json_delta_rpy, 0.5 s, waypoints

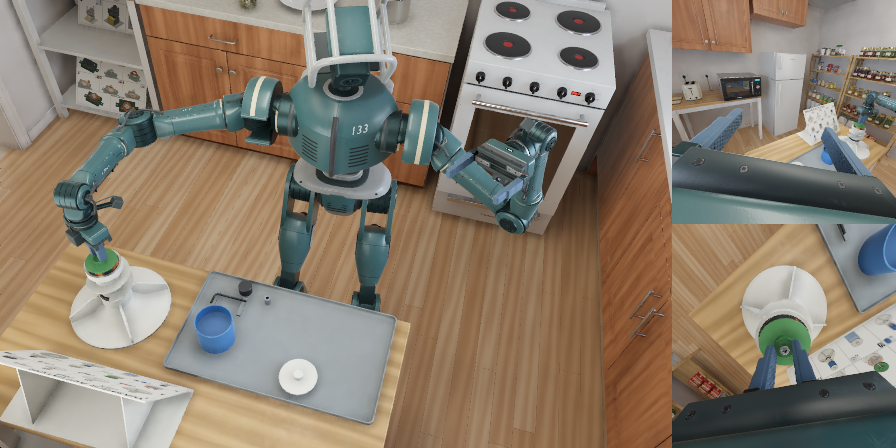R 477 -525 242, -1 0 -100, 46 89 0, 22. L 376 329 578, 78 -62 -7, -62 -76 -17, 110. Base. Camera 1240 172 1394, -65 -9 -76, -18 98 4

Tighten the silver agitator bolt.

{"right": {"position": {"x": 0.1, "y": 0.5, "z": -0.1}, "rotation": {"roll": -0.2, "pitch": -0.3, "yaw": -68.1}, "grip": 0.00}, "left": {"position": {"x": 0.3, "y": -0.2, "z": 0.2}}, "base": {"forward": -0.1, "left": 0.0, "turn_left": 0.0}}
